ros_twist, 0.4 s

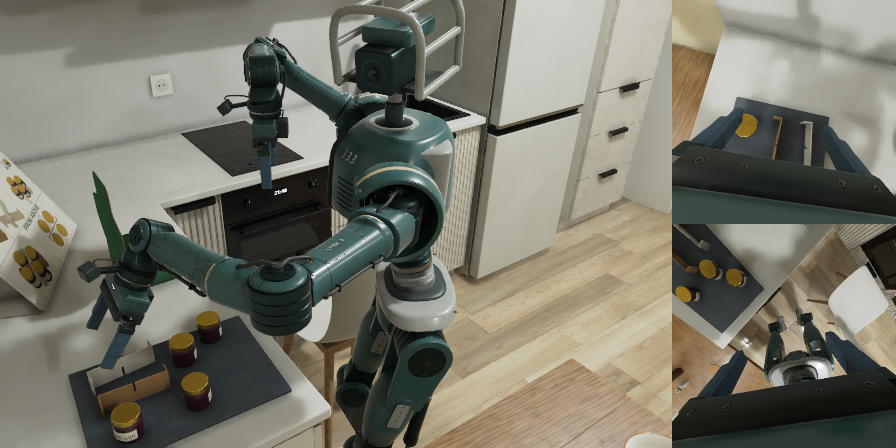R 288 3 345, 0 0 -100, 0 -100 0, 110. L 567 334 173, 49 27 -83, 49 -87 0, 109. Base. Camera 180 1115 839, -3 -87 -49, -100 3 0

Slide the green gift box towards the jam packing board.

right_twist: {linear: {x: 0.134, y: -0.079, z: -0.115}, angular: {x: -0.05, y: -0.10, z: -0.55}}
right_gripper: {position: 0.059}
left_twist: {linear: {x: -0.042, y: -0.024, z: -0.008}, angular: {x: -0.15, y: 0.27, z: 0.00}}
left_gripper: {position: 0.055}
cmd_vel: {linear: {x: 0.002, y: 0.001}, angular: {z: 0.000}}
